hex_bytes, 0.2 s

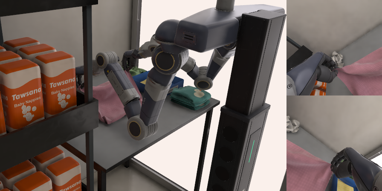R -46 601 1533, -19 96 19, -71 -27 65, 0, tips 17 45 121, 20 59 125, 5 57 124, -13 54 121, -28 55 109. L -243 613 1325, -21 97 15, 78 26 -57, 0, tips 16 -44 122, 21 -58 125, 4 -58 125, -13 -53 122, -28 -55 109. Base. Camera 1560, 2 44 90, 100 -6 0

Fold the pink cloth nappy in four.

8048816F078881D80DFFF8008008008008008008008008008008008008008008007EA7666EB88481F871FFD800800800800800800800800800800800800800800800800800800
